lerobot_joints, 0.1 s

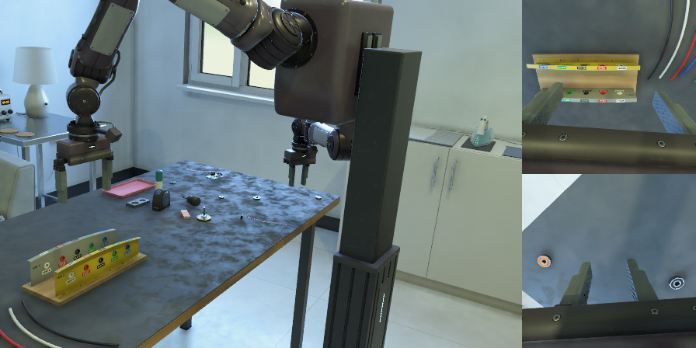R joints -1 -1 44 91 -16 -89 -1, 352 -467 81, 0 0 -100, 46 89 0, 42. L joints -39 124 1 106 -43 14 125, 404 436 254, 0 0 -100, 0 100 0, 110. Torso joints 915. Base. Camera -527 1183 667, 51 -81 -29, -83 -55 7
{"right_j1.pos": -1.0, "right_j2.pos": -1.1, "right_j3.pos": 44.4, "right_j4.pos": 90.6, "right_j5.pos": -15.9, "right_j6.pos": -89.0, "right_j7.pos": -1.3, "right_grip.pos": 38, "left_j1.pos": -38.6, "left_j2.pos": 123.7, "left_j3.pos": 1.2, "left_j4.pos": 106.3, "left_j5.pos": -43.2, "left_j6.pos": 14.2, "left_j7.pos": 124.9, "left_grip.pos": 100, "t1.pos": 915.3, "forward.pos": 0.0, "left.pos": 0.0, "turn_left.pos": 0.0}

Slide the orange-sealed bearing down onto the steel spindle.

{"right_j1.pos": 1.5, "right_j2.pos": 1.9, "right_j3.pos": 51.1, "right_j4.pos": 86.5, "right_j5.pos": -16.1, "right_j6.pos": -88.8, "right_j7.pos": -3.8, "right_grip.pos": 38, "left_j1.pos": -38.6, "left_j2.pos": 123.7, "left_j3.pos": 1.3, "left_j4.pos": 106.3, "left_j5.pos": -43.2, "left_j6.pos": 14.2, "left_j7.pos": 124.9, "left_grip.pos": 100, "t1.pos": 915.3, "forward.pos": 0.0, "left.pos": 0.1, "turn_left.pos": 0.0}
